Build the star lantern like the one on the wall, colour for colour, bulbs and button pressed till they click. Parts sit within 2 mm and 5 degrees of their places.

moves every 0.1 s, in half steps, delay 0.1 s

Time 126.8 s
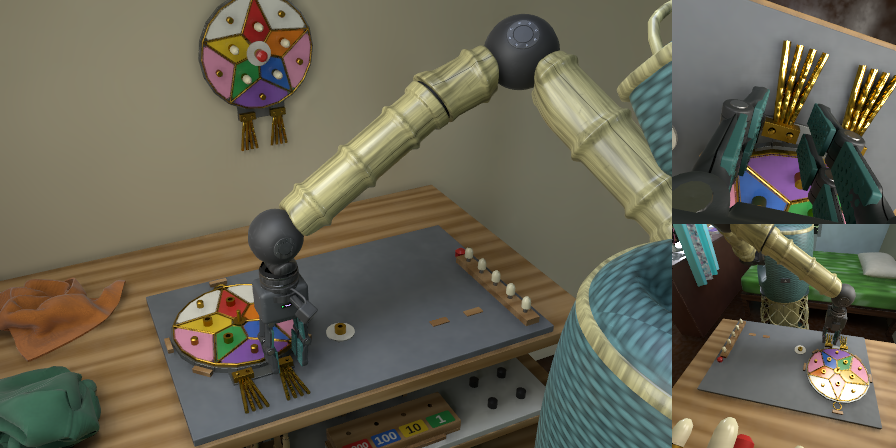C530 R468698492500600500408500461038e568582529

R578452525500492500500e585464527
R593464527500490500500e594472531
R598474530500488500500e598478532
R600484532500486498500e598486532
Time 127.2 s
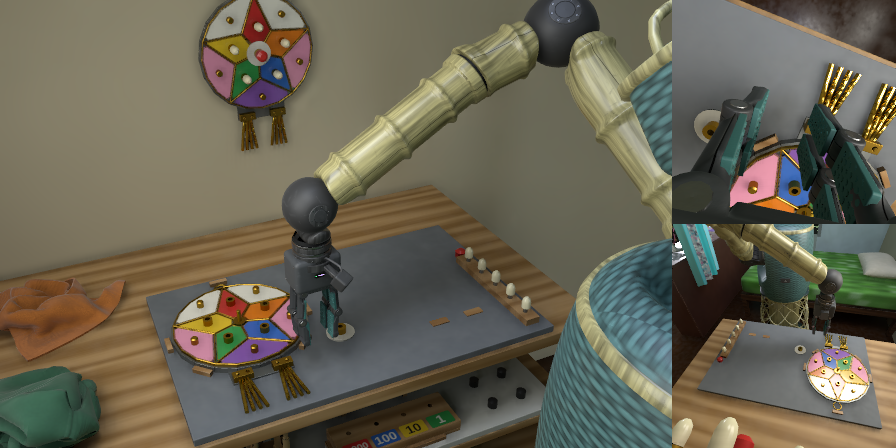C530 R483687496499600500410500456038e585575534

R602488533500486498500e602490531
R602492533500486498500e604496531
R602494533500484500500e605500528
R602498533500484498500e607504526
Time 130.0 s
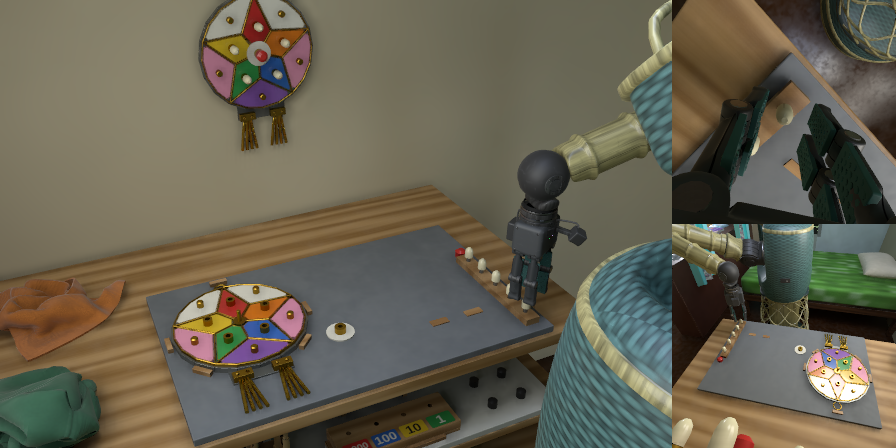C530 R580694528500600500438500421038e694600545

R500522498
R500514500
hold
hold
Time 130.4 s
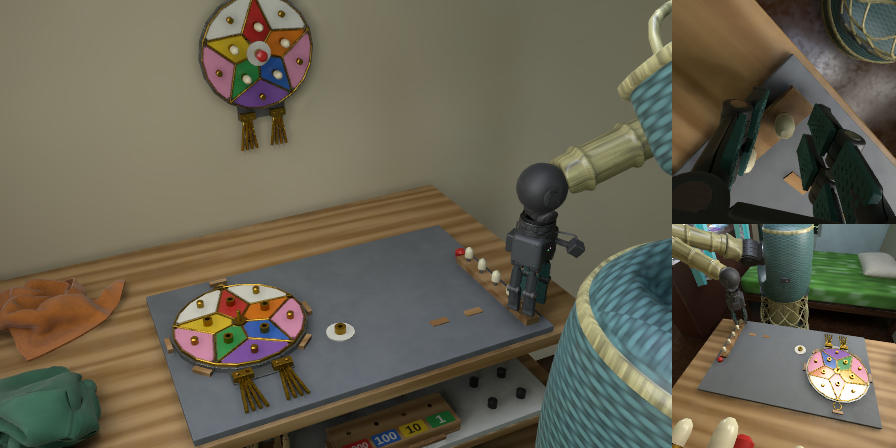C530 R580700528500600500438500421038e693602546

R500500498500500500462
hold
hold
hold
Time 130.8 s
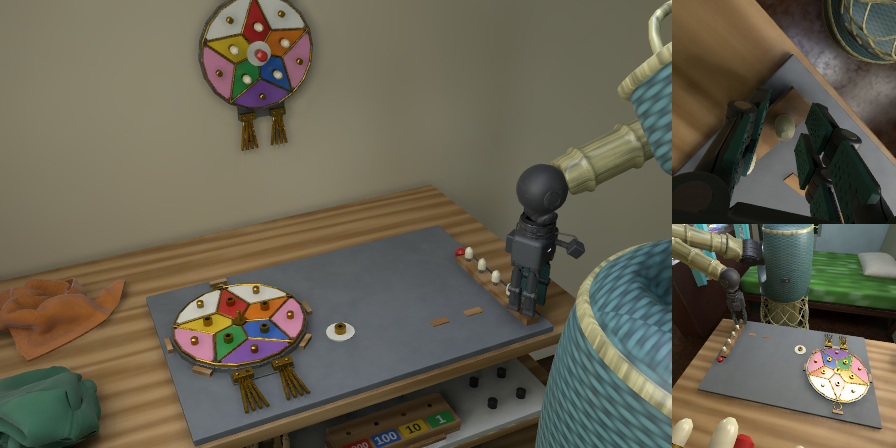C530 R580700528500600500438500421014e693602546

hold
hold
hold
hold
R500480500
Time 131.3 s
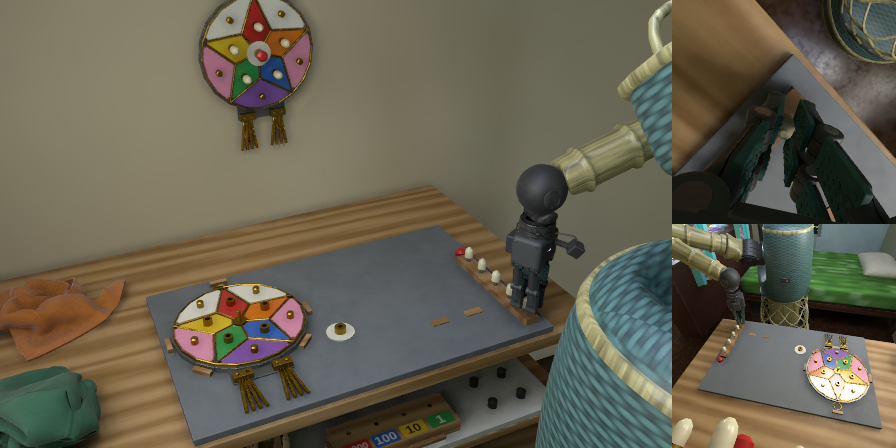C530 R580700528500600500438500421012e693602546

R496460499
R475452498
R448454498e448460508
R418464499e412450517
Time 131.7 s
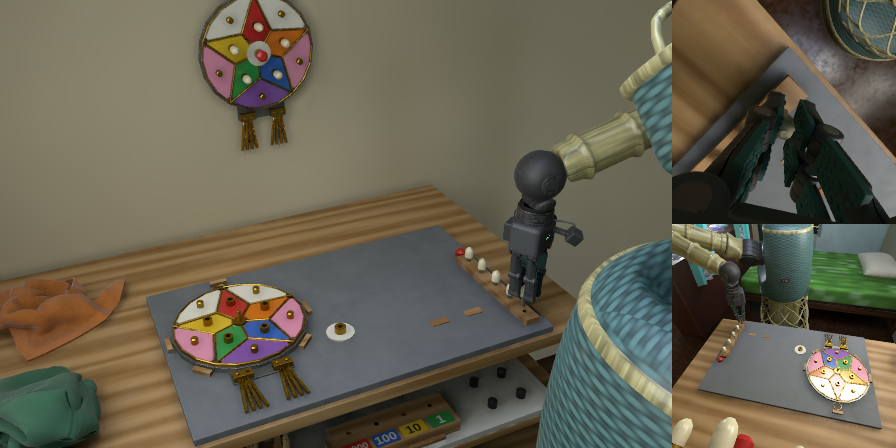C530 R577692528500600501438500421012e692598545

R401474497e390448520
R392482497e381454518
R388486498e380462516
R388490498e382470514
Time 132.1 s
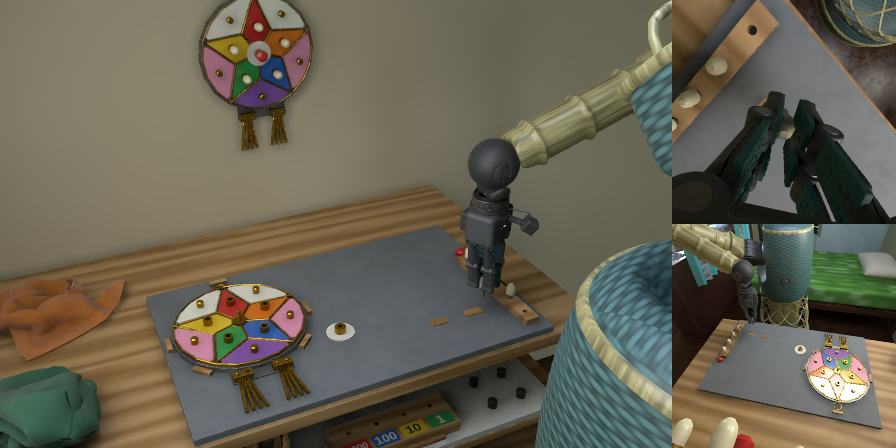C530 R556687527501600501438501421012e669587549

R388492498e383478509
R388494498e386486506
R387496498e388490504
R387496498e389496500
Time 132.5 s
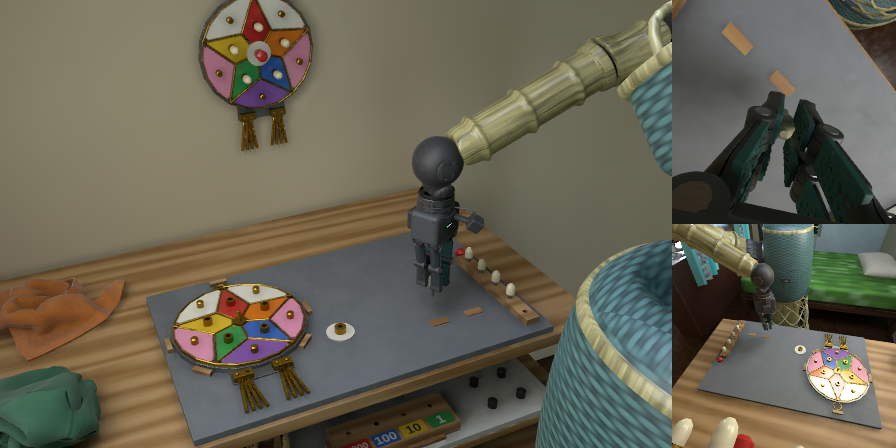C530 R532685526501600500438501421012e644582551

R388498498e392500497
R387498498e394504494
R389500500e397508492
R389500500e398512487
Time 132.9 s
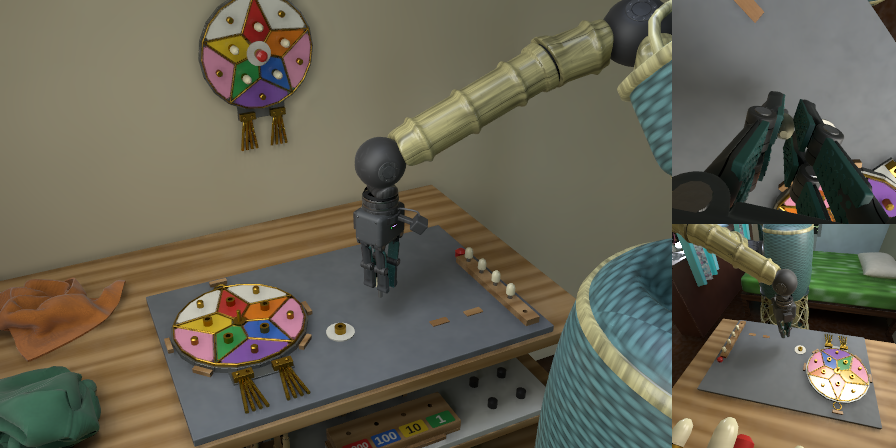C530 R507685526500600500438500421012e619581550

R389500500e400516485
R387500500e401520482
R387502500500500502500e401524480
R389502500e402526478
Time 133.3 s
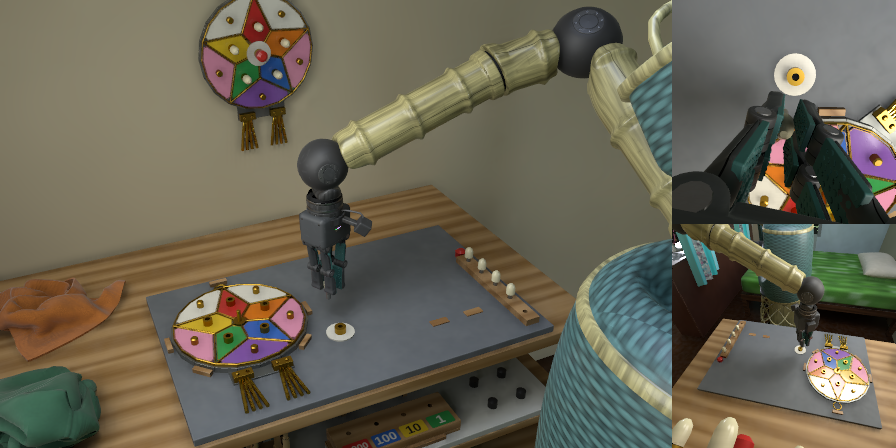C530 R483685525500600500438500421012e597585547

R389502500e405528473
R387502500e404532469
R389504500e406536467
R389504500e407540464
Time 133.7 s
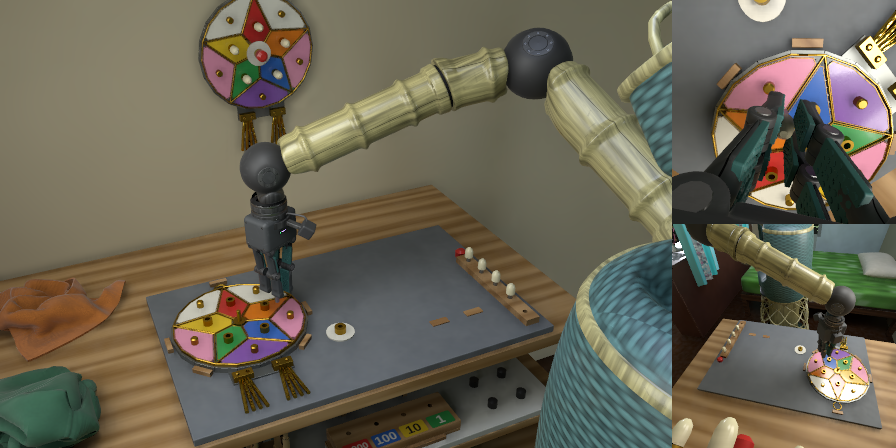C530 R459685524500600500439500421012e576591541

R391506501
R400508503
R414510502
R433512502e441538469
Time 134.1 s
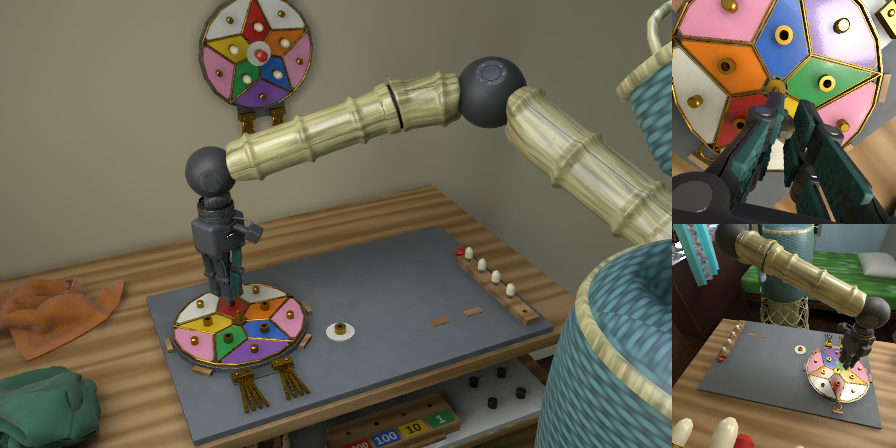C530 R437686523500600500439500421012e557600532

R451512503e458534479
R476510504
R493502504500500500500
hold
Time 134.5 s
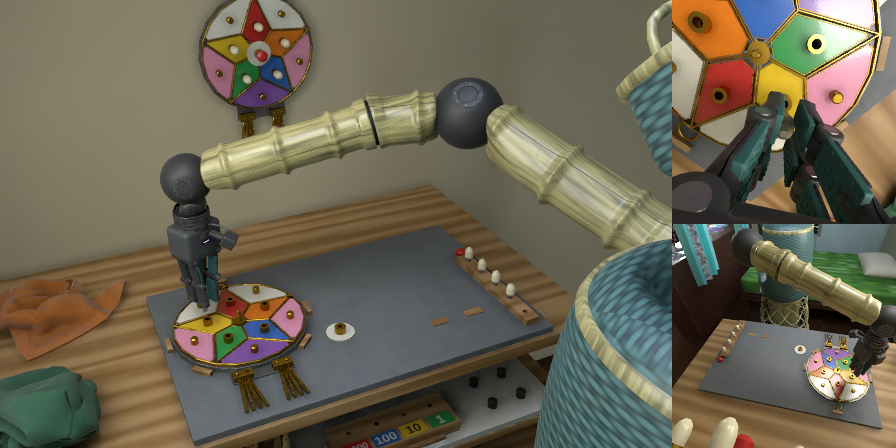C530 R428689523500600500439500421012e547607527

hold
hold
hold
R501506498
R501514498
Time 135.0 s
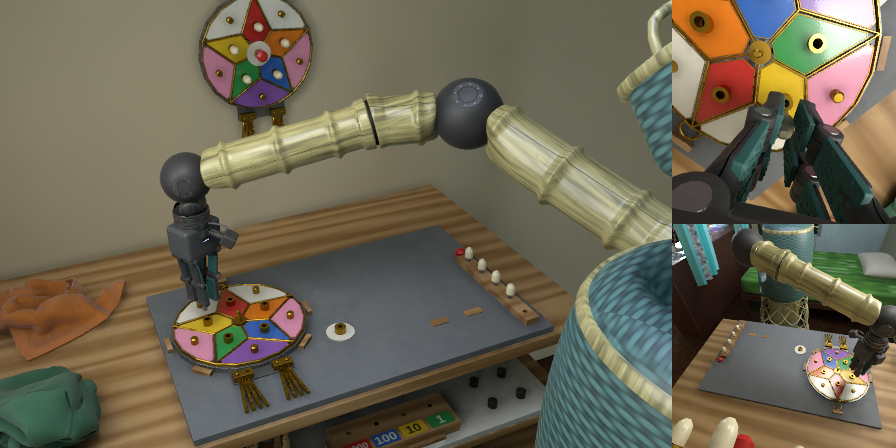C530 R428688523500600500439500421012e547607527

R501520498
R501520498
R501518498
R500516500
